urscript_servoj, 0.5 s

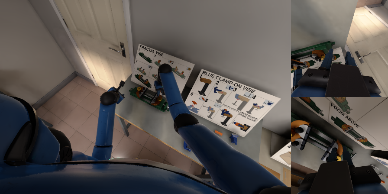R joints -24 39 58 1 -97 -3, 603 24 992, 0 1 -100, 45 -89 -1, 22. L joints 9 -8 121 0 -71 137, 514 289 1031, 66 12 -74, 37 81 46, 42. Torso joints 804. Base. Camera 92 14 1717, 53 12 -84, 22 -97 0
servoj([-0.4235, 0.6848, 1.0094, 0.0120, -1.6882, -0.0440]) # right
rq_move(195) # right
servoj([0.1656, -0.1341, 2.1107, -0.0055, -1.2442, 2.3974]) # left
rq_move(142) # left
set_torso([0.804])
set_base([0.000, 0.000, 0.0000])

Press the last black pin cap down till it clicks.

servoj([-0.4288, 0.6756, 1.0278, -0.0010, -1.7063, -0.0384]) # right
rq_move(194) # right
servoj([0.1653, -0.1325, 2.1138, -0.0057, -1.2489, 2.3976]) # left
set_torso([0.803])
set_base([0.000, 0.000, 0.0001])
